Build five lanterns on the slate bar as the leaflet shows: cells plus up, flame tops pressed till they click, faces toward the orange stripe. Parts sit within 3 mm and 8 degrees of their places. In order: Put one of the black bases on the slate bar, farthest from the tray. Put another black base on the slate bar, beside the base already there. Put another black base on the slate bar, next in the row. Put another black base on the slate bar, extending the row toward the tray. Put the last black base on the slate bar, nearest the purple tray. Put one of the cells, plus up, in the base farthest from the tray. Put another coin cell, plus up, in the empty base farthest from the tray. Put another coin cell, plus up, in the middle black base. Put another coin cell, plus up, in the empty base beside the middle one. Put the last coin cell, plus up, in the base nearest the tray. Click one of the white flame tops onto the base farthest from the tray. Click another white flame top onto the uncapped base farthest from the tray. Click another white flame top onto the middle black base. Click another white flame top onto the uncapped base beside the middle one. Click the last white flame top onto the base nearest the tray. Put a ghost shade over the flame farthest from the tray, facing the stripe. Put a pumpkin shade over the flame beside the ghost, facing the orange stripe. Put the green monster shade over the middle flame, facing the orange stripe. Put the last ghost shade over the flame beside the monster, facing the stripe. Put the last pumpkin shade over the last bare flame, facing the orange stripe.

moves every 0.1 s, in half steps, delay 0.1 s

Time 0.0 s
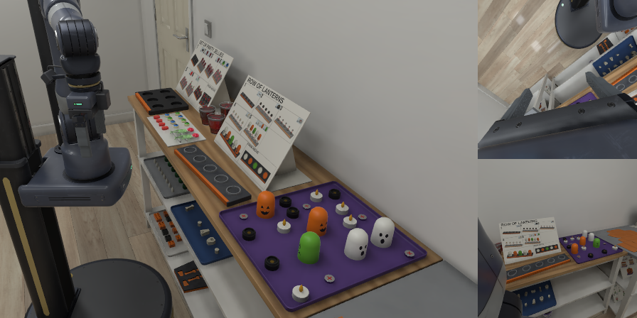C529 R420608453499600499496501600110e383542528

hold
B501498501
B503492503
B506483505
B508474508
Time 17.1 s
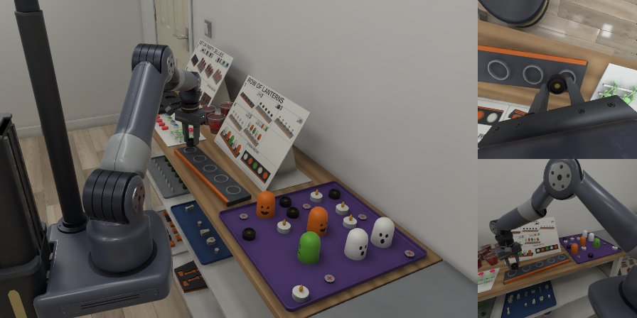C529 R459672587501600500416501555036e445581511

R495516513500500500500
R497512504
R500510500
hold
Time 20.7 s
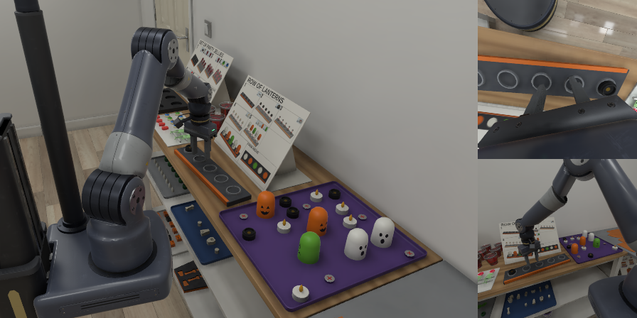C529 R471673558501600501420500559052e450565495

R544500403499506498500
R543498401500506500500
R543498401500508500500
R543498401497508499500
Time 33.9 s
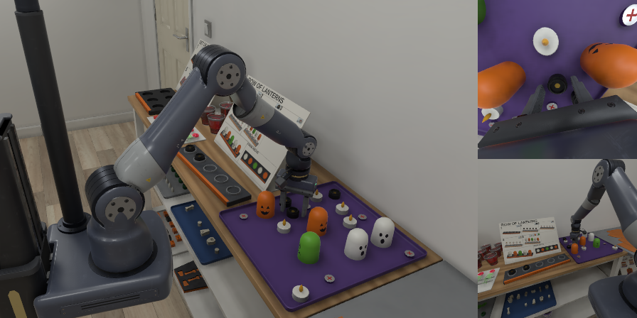C529 R545684495501600500407501538049e490569467

hold
hold
hold
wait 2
R499484498
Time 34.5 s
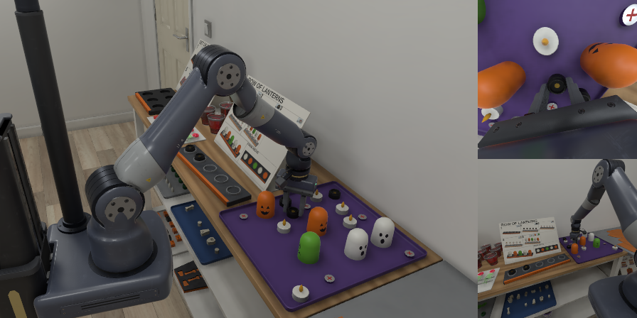C529 R545684495501600500407501538036e490569467

R497464499
R488442508500502500500
R477426520500504500500
R459426535500508500500
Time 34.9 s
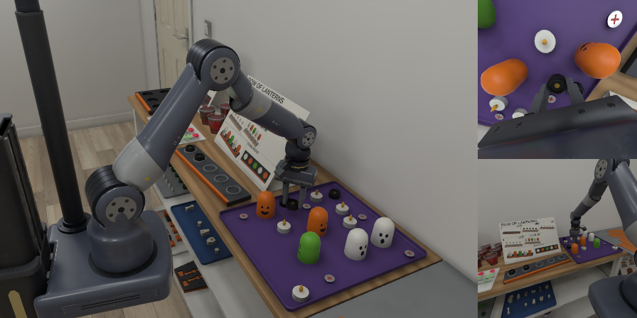C529 R544675497501600500408501539036e487565466

R443436548500512500500
R432452558501514502500
R427466560501516502500
R422478565500516500500
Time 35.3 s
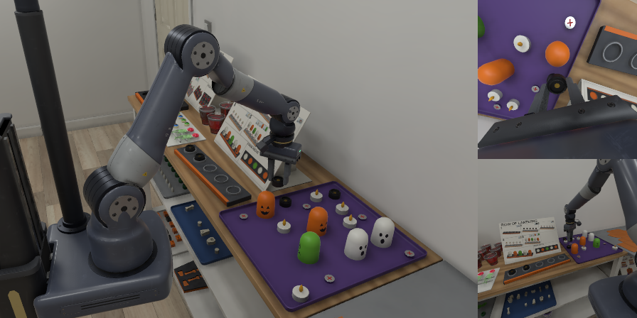C529 R531663508501600500412501547036e476558467

R423484566500516500500
R422490567501516502500
R422494567501516502500
R423498566501514502500
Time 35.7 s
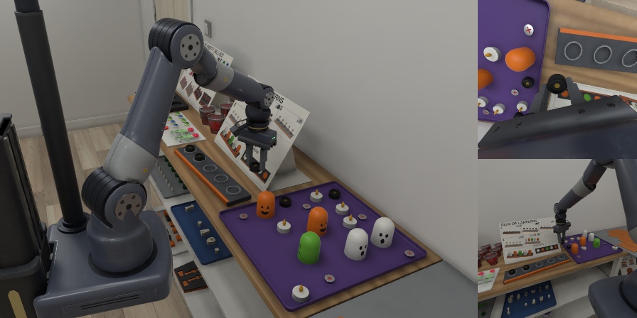C529 R512660525501600499419501559036e465555473

R422502565503514501500
R421506565502516499500
R422508565500516500500
R423514566501516502500
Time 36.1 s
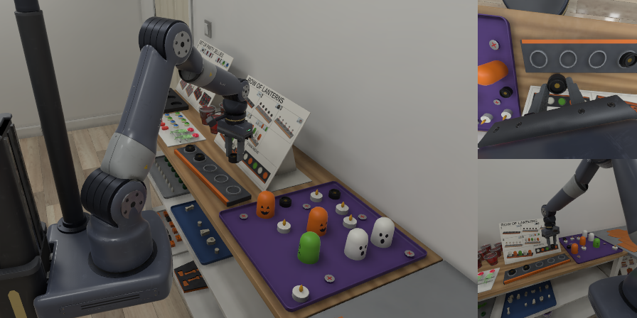C529 R498661538502600500426501567036e460556478

R428520562501514502500
R432532556500510500500
R441540547502508499500
R461542530
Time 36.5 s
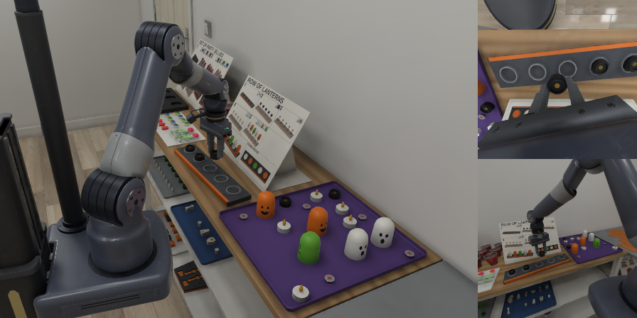C529 R481668553501600499433501574036e454561489

R481538516
R492528506
R496520500
R499512498
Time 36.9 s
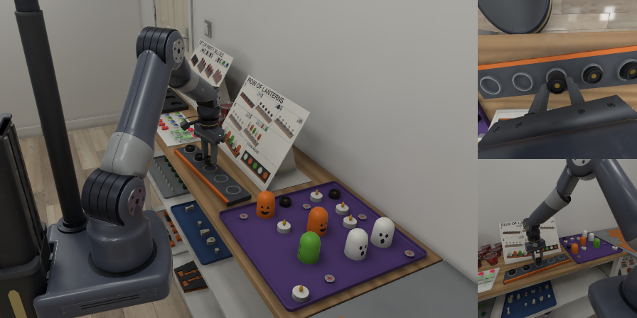C529 R478674555501600500433501575036e454564493

R501508497
R501504497
hold
hold
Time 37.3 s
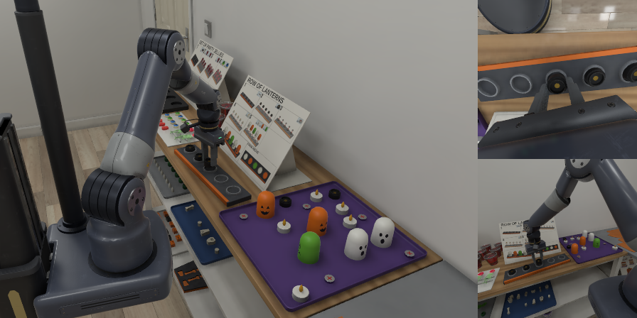C529 R478676555501600500433501574036e454565494

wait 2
R501510497
R504520498
R504520498
R502514499
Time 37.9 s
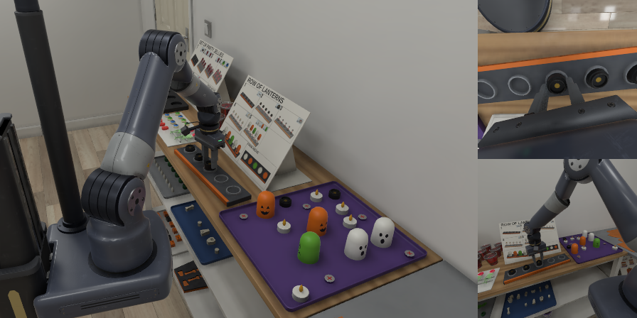C529 R479679555501600500433501574036e455566495

R499508498
hold
hold
R499500498500500500511
hold
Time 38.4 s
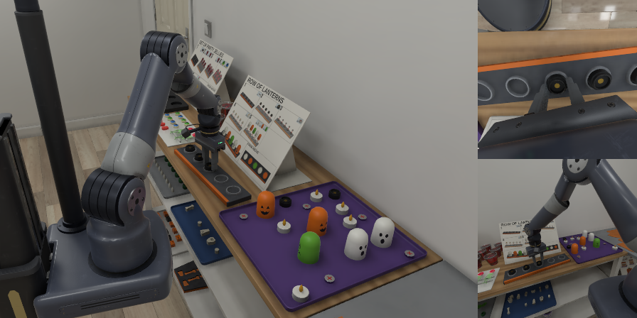C529 R479681555501600500433501574036e456567496

hold
hold
hold
hold
R500482496
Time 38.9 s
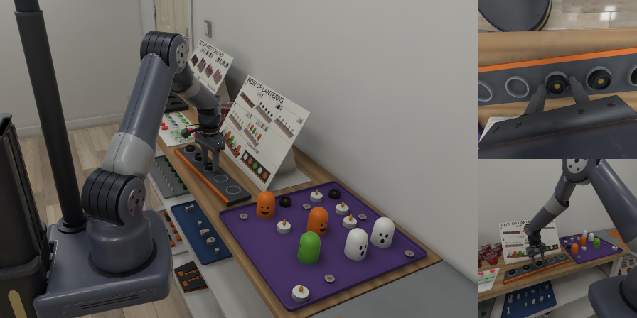C529 R479681555501600500433501574047e456567496

R503464492
R518450473500494500500
R533448453500486500500
R542456440500478500500
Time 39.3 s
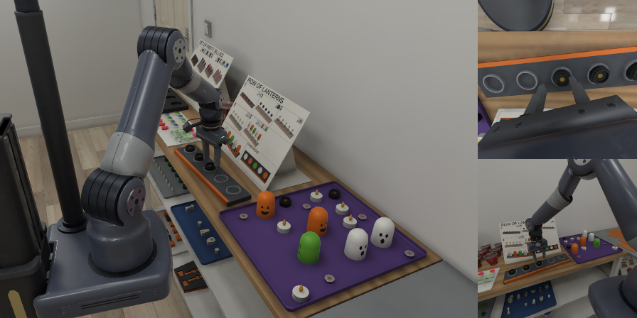C529 R481673551501600500431501572047e455564492

R547470437500470500506
R552482437500464500500
R555488440498464501500
R557492443498464501500
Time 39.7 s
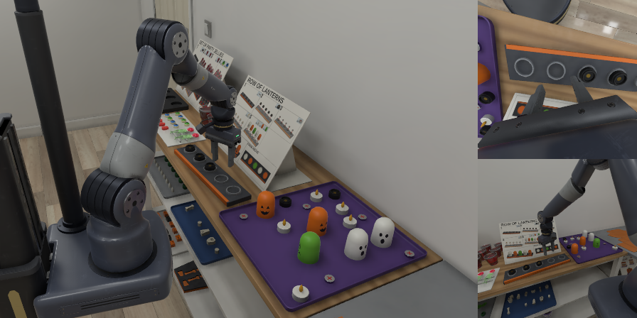C529 R492667538501600501416500554053e458557481

R560494444500464500500
R562494445501466497500
R564498449499466498500
R566500452500464500500
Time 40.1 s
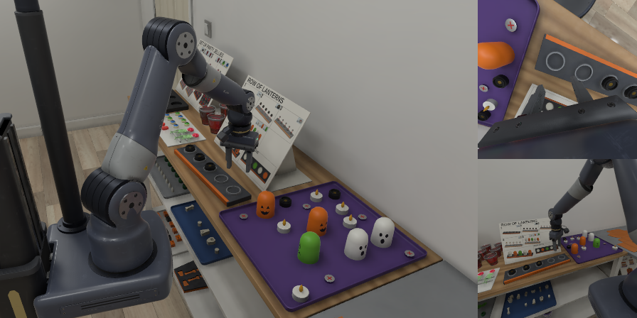C529 R507666525501600500404501527053e464556474

R567500456500464500500
R571498459499464498500
R572498460499464498500
R572500465500464500500
